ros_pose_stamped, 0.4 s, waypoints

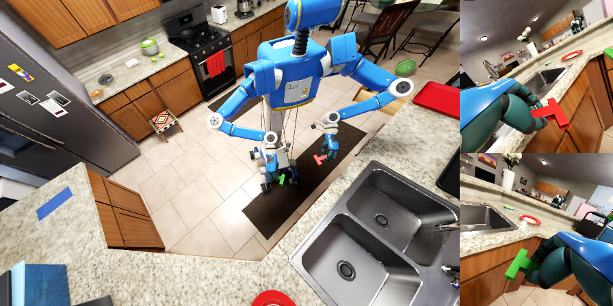R 509 -255 320, 36 19 -91, 77 -61 18, 19, tips 15 30 123, 21 64 125, 4 63 124. L 468 48 316, 30 -28 -91, -95 1 -31, 16, tips 15 -31 124, 21 -63 125, 4 -62 124. Base. Camera 824 -466 1155, -55 -1 -84, 21 97 -15
right_pose: {position: {x: 0.5086, y: -0.2551, z: 0.3199}, orientation: {x: -0.872, y: -0.442, z: -0.211, w: 0.005}}
right_gripper: {position: 0.0186}
right_thumb: {thumb_x: 0.0151, thumb_y: 0.0302, thumb_z: 0.1235}
right_index: {index_x: 0.0207, index_y: 0.0644, index_z: 0.1250}
right_middle: {middle_x: 0.0040, middle_y: 0.0631, middle_z: 0.1240}
left_pose: {position: {x: 0.4684, y: 0.0482, z: 0.3162}, orientation: {x: -0.673, y: 0.710, z: -0.208, w: 0.011}}
left_gripper: {position: 0.0165}
left_thumb: {thumb_x: 0.0148, thumb_y: -0.0310, thumb_z: 0.1243}
left_index: {index_x: 0.0214, index_y: -0.0631, index_z: 0.1252}
left_middle: {middle_x: 0.0044, middle_y: -0.0618, middle_z: 0.1241}
base: {forward: 0.0000, left: 0.0000, turn_left: 0.000}

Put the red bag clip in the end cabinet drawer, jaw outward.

right_pose: {position: {x: 0.5094, y: -0.2593, z: 0.3184}, orientation: {x: -0.872, y: -0.442, z: -0.212, w: 0.007}}
right_gripper: {position: 0.0039}
right_thumb: {thumb_x: 0.0162, thumb_y: 0.0375, thumb_z: 0.1216}
right_index: {index_x: 0.0204, index_y: 0.0575, index_z: 0.1230}
right_middle: {middle_x: 0.0041, middle_y: 0.0628, middle_z: 0.1241}
left_pose: {position: {x: 0.4692, y: 0.0441, z: 0.3160}, orientation: {x: -0.673, y: 0.710, z: -0.206, w: 0.012}}
left_gripper: {position: 0.0017}
left_thumb: {thumb_x: 0.0149, thumb_y: -0.0362, thumb_z: 0.1230}
left_index: {index_x: 0.0211, index_y: -0.0582, index_z: 0.1239}
left_middle: {middle_x: 0.0044, middle_y: -0.0617, middle_z: 0.1244}
base: {forward: 0.0003, left: 0.0185, turn_left: 0.031}
